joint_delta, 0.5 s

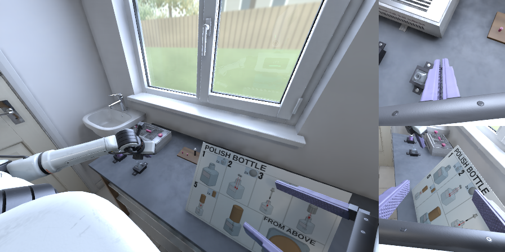R joints 17 22 -15 141 -114 82 -24, 364 -1 275, 29 85 -44, 96 -24 16, 128. L joints -39 66 27 127 -143 77 67, 380 512 102, 42 34 -84, 63 -77 0, 4. Torso joints 362. Base. Camera 140 55 591, 66 51 -55, 61 -79 0

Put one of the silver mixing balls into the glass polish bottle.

R500500500501499500501500 L465461546498497490455496 B500500500
